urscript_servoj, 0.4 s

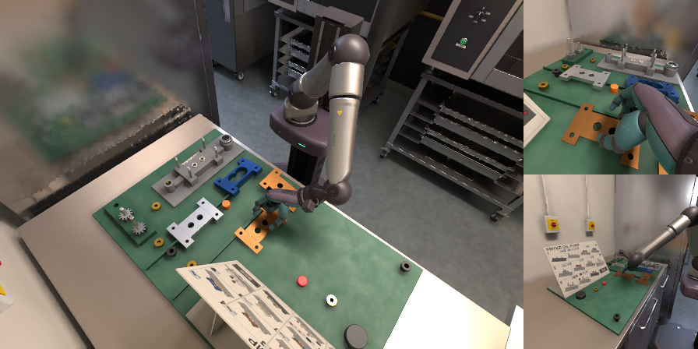R joints -56 38 -15 93 -49 71 168, 525 204 65, 55 -12 -82, 1 -99 16, 31, tips 15 15 125, 15 78 125, 6 44 75, -10 40 67, -21 39 60. Torso joints 595. Base. Camera 849 449 817, -47 -38 -79, -65 76 2
servoj([-0.9765, 0.6650, -0.2578, 1.6302, -0.8477, 1.2427, 2.9245])
rq_move(173)
set_thumb([0.015, 0.015, 0.125])
set_index([0.015, 0.078, 0.125])
set_middle([0.006, 0.044, 0.075])
set_ring([-0.010, 0.040, 0.067])
set_little([-0.021, 0.039, 0.060])
set_torso([0.595])
set_base([0.000, 0.000, 0.0000])

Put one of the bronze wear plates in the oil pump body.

servoj([-0.9798, 0.7153, -0.2618, 1.6417, -0.8529, 1.1971, 2.9813])
rq_move(174)
set_thumb([0.015, 0.016, 0.125])
set_ring([-0.009, 0.040, 0.066])
set_base([0.000, 0.000, -0.0002])
